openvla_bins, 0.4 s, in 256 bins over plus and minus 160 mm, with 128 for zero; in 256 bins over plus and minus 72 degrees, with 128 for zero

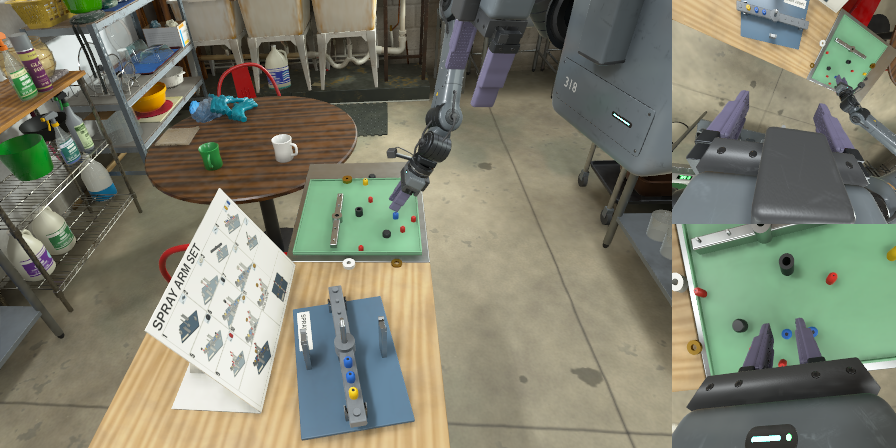R 174 -64 1284, -42 68 60, 8 -63 77, 33. L 182 -199 593, -9 70 71, -14 -71 69, 94. Base. Camera 1687, -8 -77 -63

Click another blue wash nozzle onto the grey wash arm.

129 139 137 128 128 128 89 128 128 128 128 128 128 255 128 128 128
